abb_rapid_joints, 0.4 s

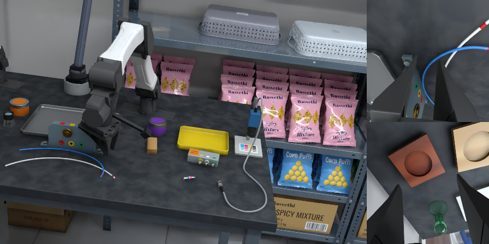R joints 0 26 74 81 89 1, 399 -293 118, -1 2 -100, 2 100 2, 75. L joints 1 38 70 84 77 -101, 448 299 51, -21 -21 -95, 97 -20 -17, 29. Camera 1600 702 774, -88 -15 -45, -22 97 11
T_ROB_R: MoveAbsJ [0.4,25.6,74.0,81.0,88.8,1.4], vmax, fine, tool0;
T_ROB_R: g_MoveTo 75.0;
T_ROB_L: MoveAbsJ [0.9,37.6,70.1,84.5,77.4,-100.9], vmax, fine, tool0;
T_ROB_L: g_MoveTo 29.2;

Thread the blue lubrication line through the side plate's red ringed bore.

T_ROB_L: MoveAbsJ [3.3,41.8,64.7,86.6,76.7,-107.2], vmax, fine, tool0;
